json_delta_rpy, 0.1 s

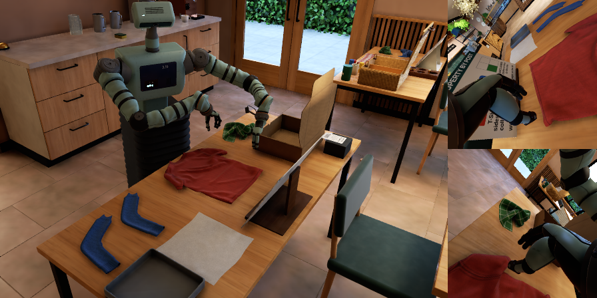R 303 192 155, 0 0 -100, -26 97 0, 37, tips 12 15 105, 18 64 105, 3 64 105. L 546 287 154, -1 1 -100, -74 68 1, 37, tips 12 -15 104, 18 -64 106, 3 -64 105. Base. Camera 1716 -600 968, -74 45 -50, 51 86 2

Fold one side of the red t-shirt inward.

{"right": {"position": {"x": -0.2, "y": 0.3, "z": -3.5}, "grip": 0.46}, "left": {"position": {"x": -0.1, "y": 0.3, "z": -3.9}, "grip": 0.46}}
